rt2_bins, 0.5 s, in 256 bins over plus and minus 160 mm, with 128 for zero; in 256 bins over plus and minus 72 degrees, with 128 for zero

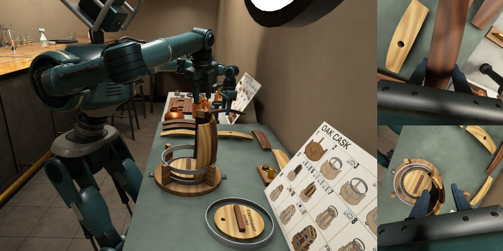R 411 64 290, -3 28 -96, 44 86 24, 46. L 390 505 108, -6 -3 -100, -61 79 1, 48. Base. Camera 705 -790 531, -35 87 -36, 92 38 4

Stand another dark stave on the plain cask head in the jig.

0 139 141 156 121 160 65 149 132 32 175 86 137 181 165 128 128 128
